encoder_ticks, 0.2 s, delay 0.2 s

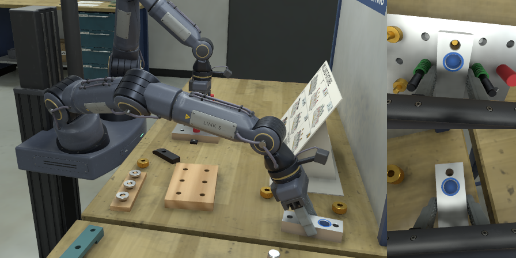R joints 23 65 24 34 -40 50 -4, 760 -411 22, 50 -3 -87, -6 -100 0, 47. L joints -68 43 -66 116 25 49 -6, 382 122 59, 0 -1 -100, 5 -100 1, 45. Torso joints 448. Base. Camera 695 -1230 559, -23 90 -38, 97 25 1
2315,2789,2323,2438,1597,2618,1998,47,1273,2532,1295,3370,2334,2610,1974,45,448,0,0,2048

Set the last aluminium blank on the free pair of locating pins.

2316,2788,2323,2439,1597,2618,1998,31,1280,2535,1301,3371,2337,2604,1971,32,448,0,0,2048
